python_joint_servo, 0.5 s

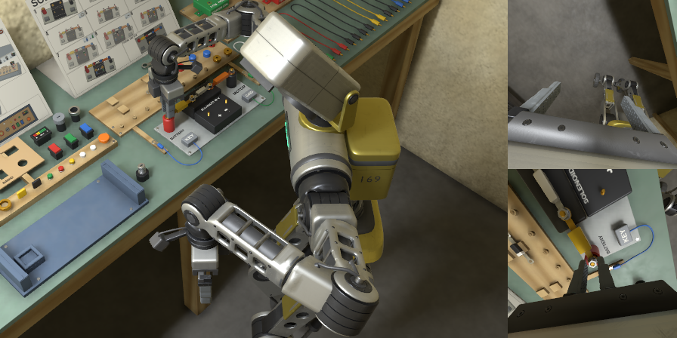R joints 58 66 -56 114 -100 99 -167, 394 -306 938, 0 0 -100, -50 87 0, 19. L joints 1 115 23 126 -57 93 -138, 293 312 1115, 0 0 -100, 0 -100 0, 110. Torso joints 413. Base. Camera 277 1031 2279, -6 -64 -76, -100 5 4
right.servo_j([1.013, 1.148, -0.972, 1.983, -1.740, 1.728, -2.912])
right.gripper.move(0.019)
left.servo_j([0.014, 1.999, 0.396, 2.196, -0.988, 1.622, -2.416])
left.gripper.move(0.110)
torso.move(0.413)
base.move(0.000, 0.000, 0.000)

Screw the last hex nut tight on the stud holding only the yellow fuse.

right.servo_j([1.010, 1.148, -0.967, 1.982, -1.737, 1.725, -2.864])
right.gripper.move(0.000)
